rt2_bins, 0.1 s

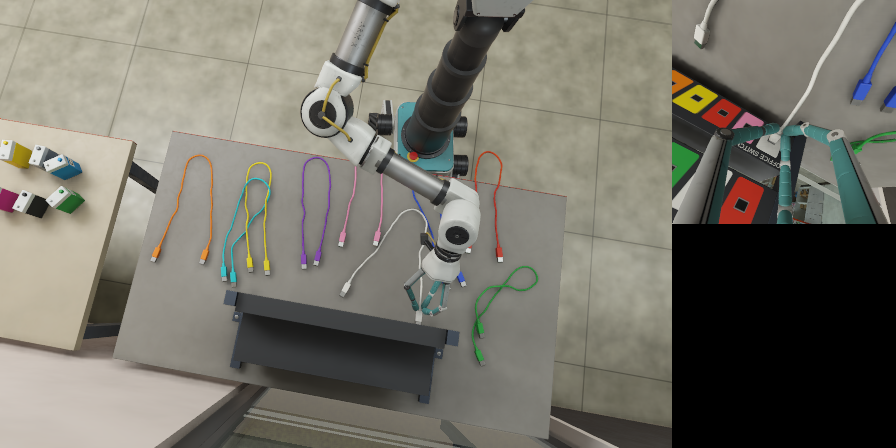R 691 -118 82, 58 -11 -81, 14 99 -4, 5, tips 0 -14 201, 5 2 198, -4 5 198. Base. Camera 713 -331 1218, -20 -1 -98, -3 100 0

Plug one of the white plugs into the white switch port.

0 128 128 128 128 128 128 255 128 128 128 128 128 128 130 125 127 128 128 128
